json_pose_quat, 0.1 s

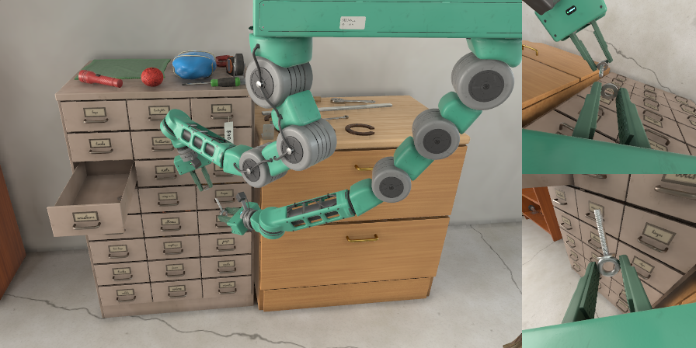R 294 395 609, 68 67 -29, 73 -60 32, 30. L 293 447 710, -2 -35 -94, -9 93 -35, 23. Base. Camera -991 304 1416, 89 -3 -45, -2 -100 1
{"right": {"position": [0.294, 0.395, 0.609], "rotation": [0.129, -0.682, -0.426, -0.580], "gripper": 0.030}, "left": {"position": [0.293, 0.447, 0.710], "rotation": [0.018, 0.043, -0.983, 0.179], "gripper": 0.023}, "base": [0.000, 0.000, 0.000]}

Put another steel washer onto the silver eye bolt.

{"right": {"position": [0.294, 0.395, 0.610], "rotation": [0.129, -0.682, -0.425, -0.581], "gripper": 0.020}, "left": {"position": [0.296, 0.433, 0.707], "rotation": [0.018, 0.048, -0.981, 0.187], "gripper": 0.017}}
